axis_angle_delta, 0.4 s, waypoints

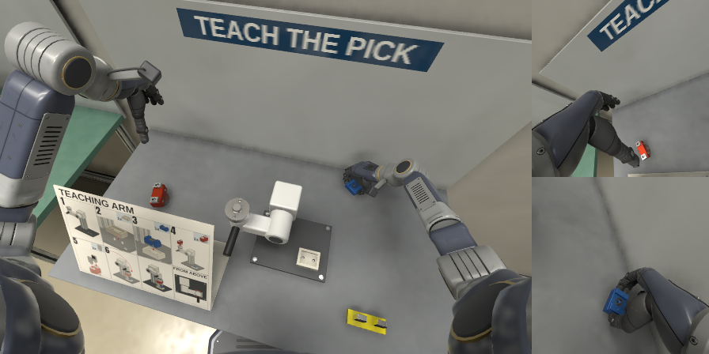R 562 -316 21, 0 0 -100, 83 55 0, 43, tips 15 18 124, 24 76 125, 6 76 125, -10 40 61, -21 39 55. L 514 255 396, 0 0 -100, -100 0 0, 96, tips 15 12 123, 21 -106 124, 4 -106 125, -13 -107 122, -28 -104 102. Base. Head 0 57. Camera 104 0 788, 54 0 -84, 0 -100 0

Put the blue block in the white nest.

right position: 0.0 0.0 1.0; rotation: -0.16 0.01 0.99 0.1; gripper: 2.8; thumb: 0.1 2.0 -0.4; index: -0.1 -1.1 -0.2; middle: 0.0 -1.0 -0.2; ring: 0.0 0.1 -0.4; little: 0.0 0.1 -0.3
left position: 0.0 0.0 0.0
base: 0.0 0.0 0.0
head: 0.0 -0.1
